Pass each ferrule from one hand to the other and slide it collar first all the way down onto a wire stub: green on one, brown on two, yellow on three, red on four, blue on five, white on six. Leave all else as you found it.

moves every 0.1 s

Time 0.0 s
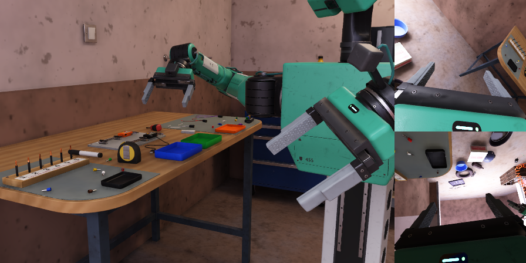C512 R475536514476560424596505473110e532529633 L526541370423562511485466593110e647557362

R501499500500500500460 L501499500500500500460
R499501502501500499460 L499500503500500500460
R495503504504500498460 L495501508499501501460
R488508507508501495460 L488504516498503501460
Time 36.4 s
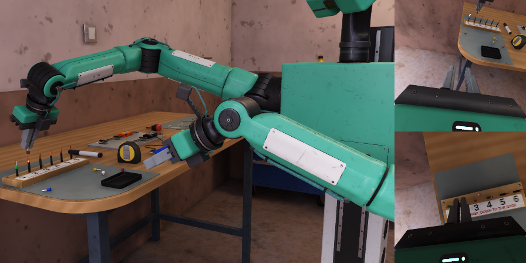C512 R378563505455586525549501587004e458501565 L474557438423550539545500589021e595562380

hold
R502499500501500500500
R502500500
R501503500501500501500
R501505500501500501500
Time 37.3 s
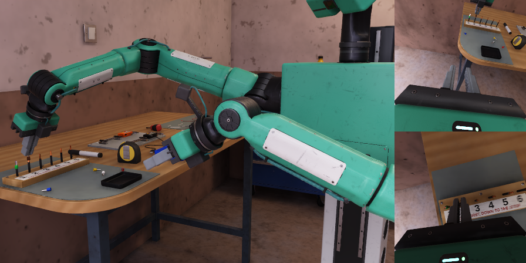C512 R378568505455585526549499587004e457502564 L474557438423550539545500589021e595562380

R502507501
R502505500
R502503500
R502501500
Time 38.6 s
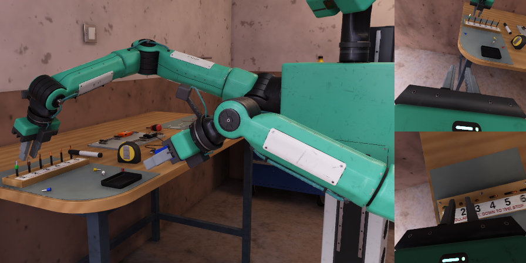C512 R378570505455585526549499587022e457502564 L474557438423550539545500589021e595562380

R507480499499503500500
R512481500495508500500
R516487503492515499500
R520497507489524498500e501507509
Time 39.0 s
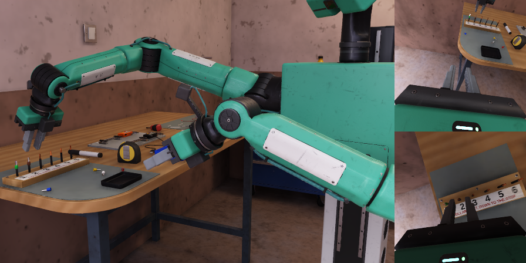C512 R382564505458587526559505580022e459501566 L474557438423550539545500589021e595562380

R524505509486532497500e500512511
R528509511485537497500 L501499500
R530509512486540497500
R531510512488542496500
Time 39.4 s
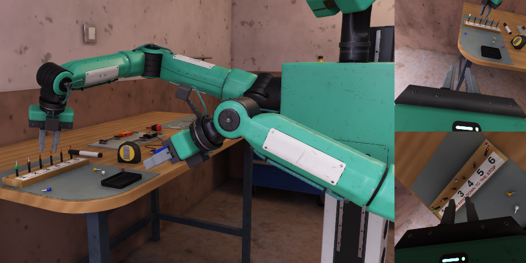C512 R393567509475594523591515538022e460507573 L474557438423550539545500589021e595562380

R530510511489543496500
R530509511491543495500e503519515
R530509512494543494500
R530509512496543494500
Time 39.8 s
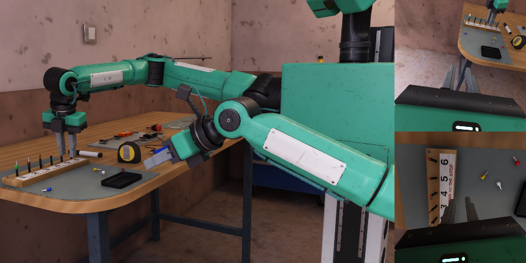C512 R405572514496598519596509474022e461515581 L474557438423550539545500589021e595562380

R530509512498543494500
R529508512500541493500
R527507510502537493500
R521505508503530495500
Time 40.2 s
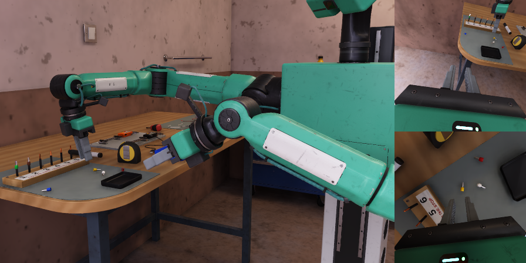C512 R417576519514598514565501424022e464525587 L474557438423550539545500589021e595562380

R516504506503521496500
R510501504502512497500
R505500502501505499500
hold
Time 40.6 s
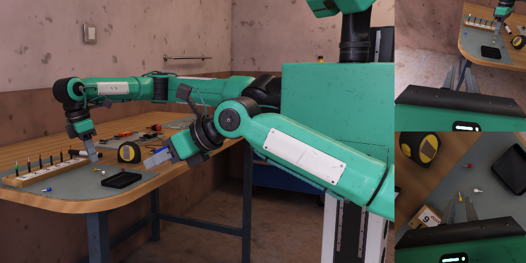C512 R421578520521597512547501412022e465530589 L474557438423550539545500589021e595562380

R502499501500500500500
hold
hold
hold
R501502500
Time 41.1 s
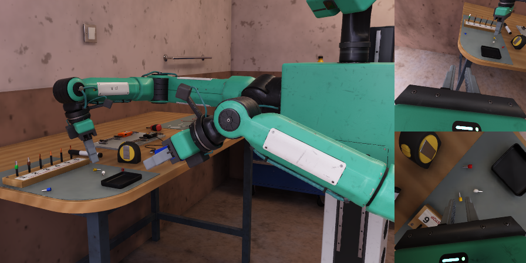C512 R421578520521597512547501412022e465530589 L474557438423550539545500589021e595562380

R501506501
R501510501
R501512501
R501510501
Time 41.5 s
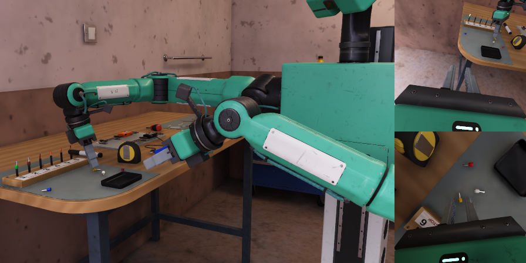C512 R421582520521597512547501412022e465530589 L474557438423550539545500589021e595562380

R501508501500501500500
R501505501
R502502500500500500484
R502499500
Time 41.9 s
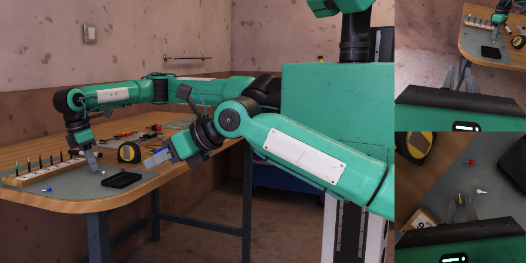C512 R420585521522597512546501411021e465530589 L474557438423550539545500589021e595562380

hold
hold
hold
R502496501
R502491500500499501500
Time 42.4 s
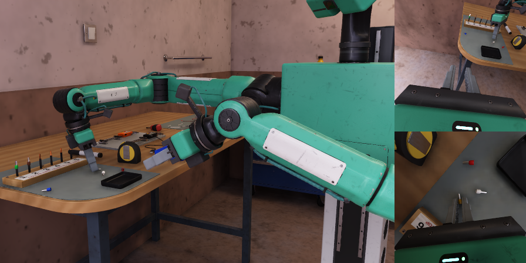C512 R420585520522597512547501411009e465530589 L474557438423550539545500589021e595562380

R504485496498493501500
R506480490497486501500
R509480483496478502500
R512484476494469503500
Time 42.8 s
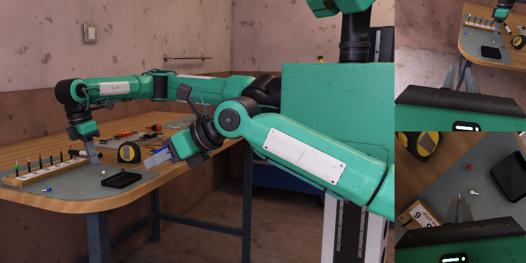C512 R422578516517598513563499422009e464527588 L474557438423550539545500589021e595562380

R514489471494462504500e495479489
R515492469495457504500e494478486
R516495467496455504500
R516496466497455504500
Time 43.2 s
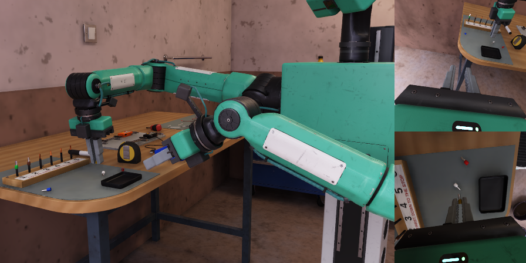C512 R428575503504599513596500473009e462517582 L474557438423550539545500589021e595562380

R516498466498455503500
R516500467500455503500
R516504467502455504500e493478472
R516509467503456504500
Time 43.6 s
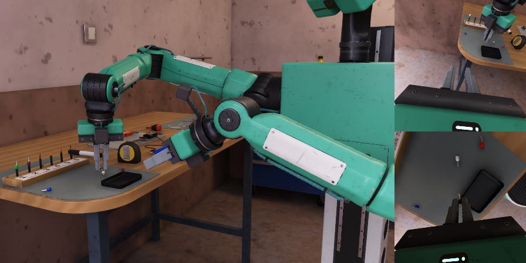C512 R435576489490599513592504539009e459506572 L474557438423550539545500589021e595562380

R516513468504457504500
R515515470505460503500
R512515476505468503500
R509513482504477502500e495496476
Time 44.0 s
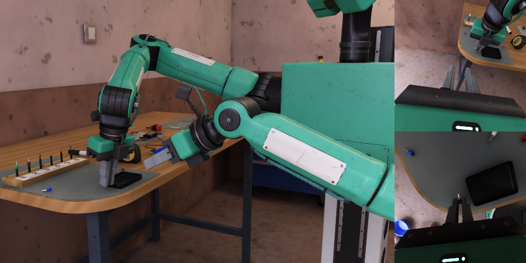C512 R441582476478597512555502583009e457498558 L474557438423550539545500589021e595562380

R506509490502486501500
R503505496501494501500
R501501499500498501500
hold
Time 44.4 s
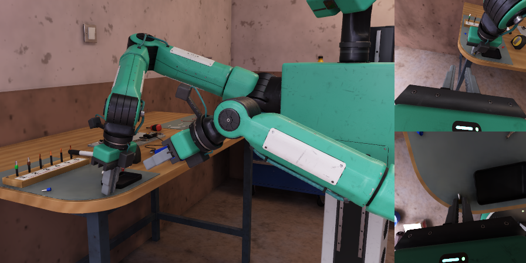C512 R442585474475596512544500590009e456498554 L474557438423550539545500589021e595562380

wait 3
R501499501
hold
R501499501
hold
hold
R501499501500500500514
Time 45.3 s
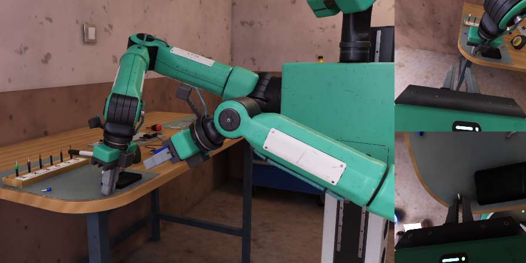C512 R442585474475596511544501590009e456498554 L474557438423550539545500589021e595562380

hold
hold
hold
R501496500
R502492500
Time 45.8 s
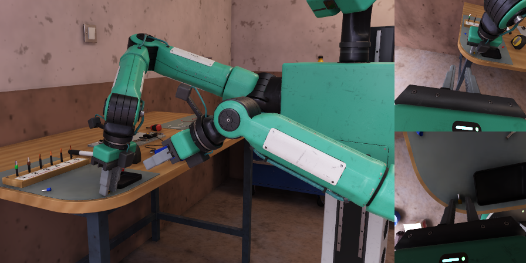C512 R442585474475596511544500590023e456498554 L474557438423550539545500589021e595562380

R503486499499500499500
R503478499498500499500
R501476499494500497500 L500500503
R500480499490501494500 L496502507
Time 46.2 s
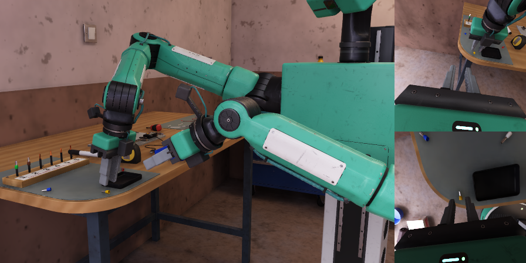C512 R442578473478597507544503590023e457498559 L474557438423550539545500589021e595562380

R498486500485502490500 L489506514
R496489501480502486500 L481511521
R494490501476502484500 L473516531
R495490501475503483500 L467519538
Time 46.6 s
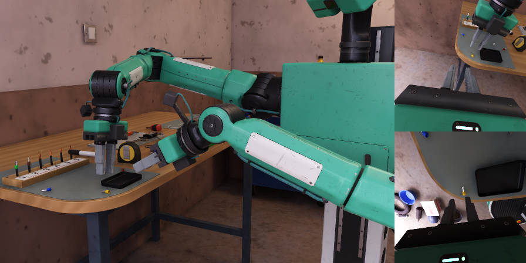C512 R440573473497598480548519586023e459511576 L465562447423550539546500589021e587563387

R495490500476503482500 L464521542
R495488500476502481500 L463522543
R495487500476501480500 L465521541
R495487501476501480500 L469519537
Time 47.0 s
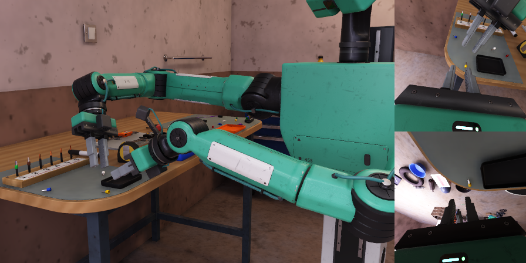C512 R438568473522582448558532575023e463528587 L449571465423550540546500589021e572565403

R495487502477501480500 L475515529
R495486502479501481500 L483510521
R496487502482500484500 L491505512
R497489501485500487500 L497501505
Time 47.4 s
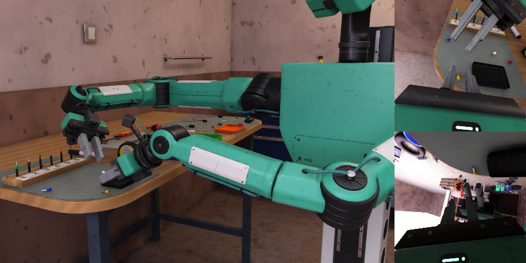C512 R435563473541554426568536564023e466535591 L440577475423550540546500589021e566565413

R498492501490500491500
R500495501495500495500
hold
R502499501
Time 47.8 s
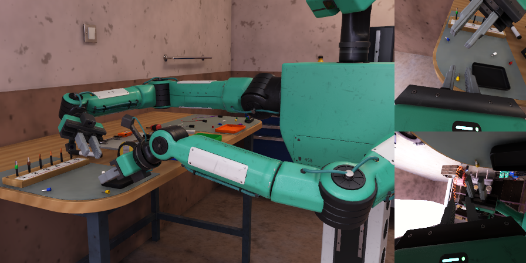C512 R434561473546542422571535561023e466535591 L440577475423550539545500589021e565565414

hold
L501499500
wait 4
R503499500
hold
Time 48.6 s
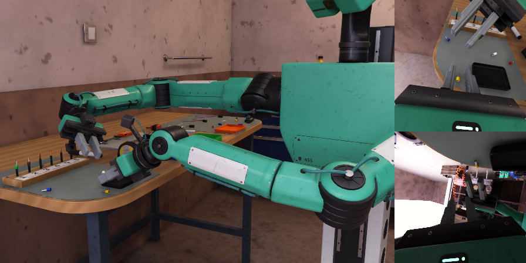C512 R435561473546543422571535561023e466535591 L440577475423550539545500589021e565565414

hold
hold
L502502500
L502507500
L501511500
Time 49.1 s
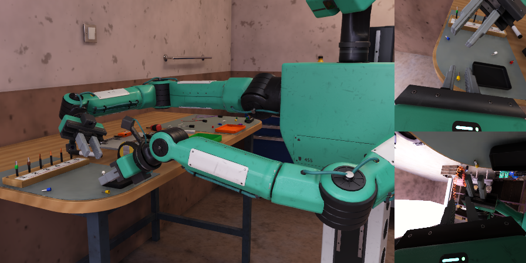C512 R435562473546543422571535561023e466535591 L440578475423550539545500589021e566566414

L501512501
L502511501
L502509501
L501506500
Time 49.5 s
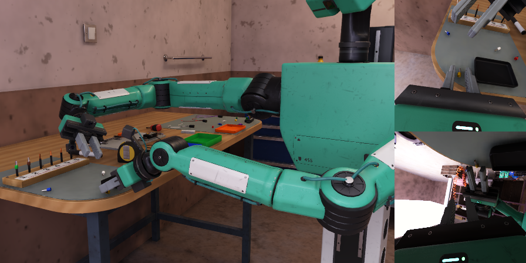C512 R435562473546543422571535561023e466535591 L440583475423550539545500589021e566569415

L501502500501500500485
hold
hold
hold
hold
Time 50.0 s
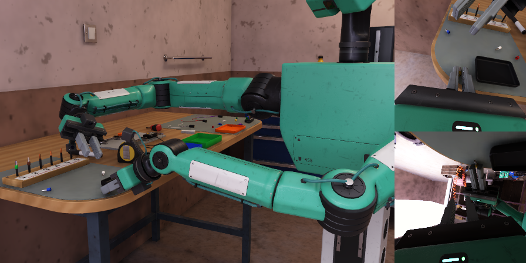C512 R435562473546543422571535561023e466535591 L440584475423550540545499589008e567569415

L502496500
L503490499499501501500
L507478493498503503500
L511467486496507505500
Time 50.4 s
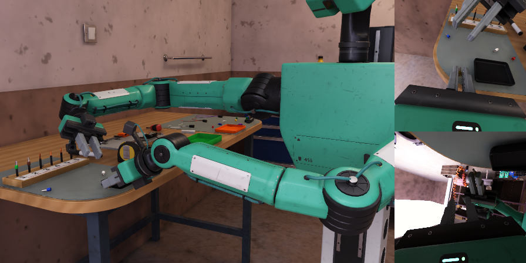C512 R435562473546543422571535561023e466535591 L442578473423548541548502588008e567568413

R502498500 L512462481493512507500
L510461482491516510500
L503465488490518512500
L496471496490519513500
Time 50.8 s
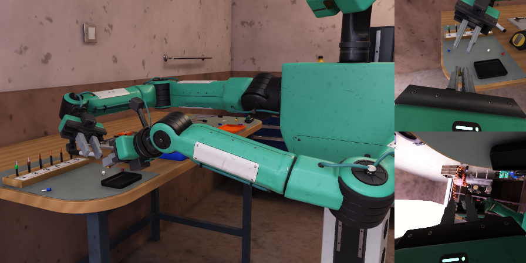C512 R435561473546543422571535561023e466535591 L444563467427543553565522572008e569560405

L491481504491516510500
L489489510493512507500
L492494509496506505500
L497497504499502503500
